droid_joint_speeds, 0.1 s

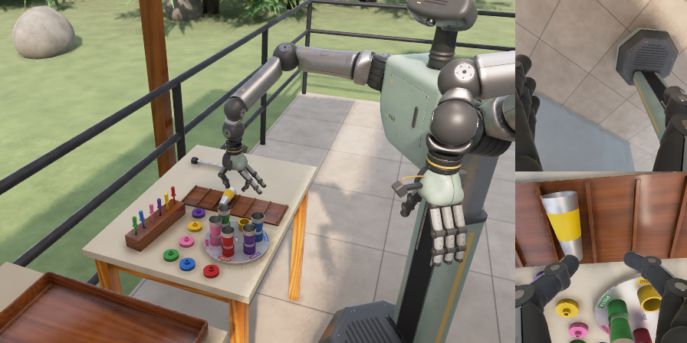R joints 95 43 -122 84 -63 7 -15, 559 -338 98, -3 -2 -100, -83 55 1, 45, tips 0 -32 145, 23 102 129, 0 31 147, -23 102 129. L joints 15 136 -6 125 -70 43 -146, 336 447 438, 0 0 -100, 0 -100 0, 126, tips 0 76 145, 23 -74 147, 0 -74 147, -23 -74 147. Torso joints 795. Base. Camera 834 1042 974, -22 -84 -50, -97 24 1

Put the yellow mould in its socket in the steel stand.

[-0.09, 0.21, -0.05, -0.32, 0.16, 0.16, -0.44, 0.64, 0.000, 0.000, 0.000, 0.000, 0.000, 0.000, 0.000, 0.000, 0.000, 0.000, 0.000, 0.000, 0.00, 0.00, 0.00, 0.00, 0.00, 0.00, 0.00, 0.00, 0.000, 0.000, 0.000, 0.000, 0.000, 0.000, 0.000, 0.000, 0.000, 0.000, 0.000, 0.000, 0.000, 0.000, 0.000, 0.00]
